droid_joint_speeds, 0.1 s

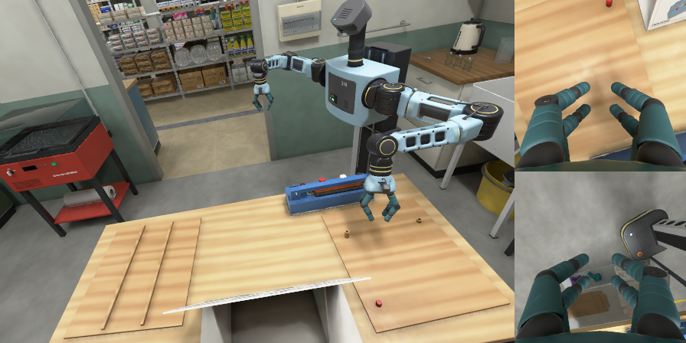R joints 86 86 -72 125 -82 102 70, 363 -339 192, 0 0 -100, -87 50 0, 30, tips 19 -23 131, 19 23 131, -19 24 131, -19 -24 131. L joints 93 114 -95 130 -114 84 -15, 325 516 121, 18 33 -93, 85 -53 -2, 28, tips 19 22 131, 19 -22 131, -19 -22 131, -19 22 131. Torso joints 672. Base. Camera 798 950 770, -20 -78 -60, -93 35 -14

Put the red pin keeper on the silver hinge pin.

[0.00, 0.00, 0.00, 0.00, 0.00, 0.00, 0.00, 0.73, 0.000, 0.000, 0.000, 0.000, 0.000, 0.000, 0.000, 0.000, 0.000, 0.000, 0.000, 0.000, -0.27, -0.53, -0.29, -0.51, -1.05, -0.15, 0.99, 0.75, 0.000, 0.000, 0.000, 0.000, 0.000, 0.000, 0.000, 0.000, 0.000, 0.000, 0.000, 0.000, 0.000, 0.000, 0.000, 0.00]
